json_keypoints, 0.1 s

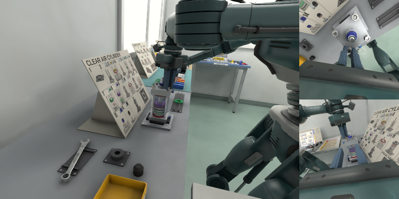R 424 -256 967, 12 99 -1, 99 -12 0, 34. L 420 -35 953, 1 0 -100, -78 -63 -1, 12. Base. Camera 376 608 1143, 16 -92 -37, -98 -20 7
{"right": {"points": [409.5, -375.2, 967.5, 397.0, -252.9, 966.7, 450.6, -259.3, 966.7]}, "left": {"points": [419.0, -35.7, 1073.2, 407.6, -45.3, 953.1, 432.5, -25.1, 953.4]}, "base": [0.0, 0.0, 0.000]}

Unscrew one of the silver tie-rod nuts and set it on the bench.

{"right": {"points": [409.8, -375.3, 967.3, 397.3, -253.0, 966.6, 450.8, -259.4, 966.5]}, "left": {"points": [419.4, -35.7, 1072.0, 417.2, -44.6, 952.0, 425.1, -26.2, 952.1]}, "base": [0.0, -0.1, 0.000]}
